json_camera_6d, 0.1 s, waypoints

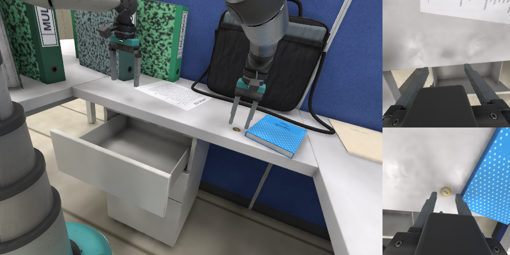R 159 -16 653, -16 85 50, 93 30 -22, 41. L -230 -166 685, -16 86 49, 93 31 -22, 80. Camera 1061, 16 -86 -49
{"right": {"position": [0.159, -0.016, 0.653], "rotation": [0.342, -0.428, 0.837, 0.926, 0.303, -0.224], "gripper": 0.041}, "left": {"position": [-0.230, -0.166, 0.685], "rotation": [0.339, -0.419, 0.842, 0.926, 0.305, -0.221], "gripper": 0.080}}

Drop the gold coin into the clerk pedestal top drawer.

{"right": {"position": [0.158, -0.007, 0.659], "rotation": [0.339, -0.417, 0.843, 0.926, 0.304, -0.222], "gripper": 0.041}, "left": {"position": [-0.229, -0.165, 0.684], "rotation": [0.339, -0.419, 0.842, 0.926, 0.305, -0.221], "gripper": 0.080}}
